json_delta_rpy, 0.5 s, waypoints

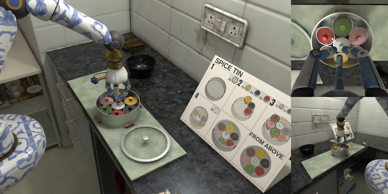R 537 6 101, 1 0 -100, 51 86 0, 16, tips 0 -16 146, 14 8 146, -14 8 146. Base. Camera 179 -788 766, 42 68 -61, 85 -52 0

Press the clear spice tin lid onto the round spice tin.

{"arm": {"position": {"x": 4.4, "y": -162.3, "z": 19.3}, "rotation": {"roll": 0.0, "pitch": 0.1, "yaw": 0.0}, "grip": 0.24, "thumb": {"thumb_x": 0.0, "thumb_y": -9.7, "thumb_z": 0.0}, "index": {"index_x": 7.9, "index_y": 4.4, "index_z": 0.3}, "middle": {"middle_x": -7.9, "middle_y": 4.4, "middle_z": 0.3}}, "base": {"forward": 0.1, "left": 0.0, "turn_left": 0.0}}
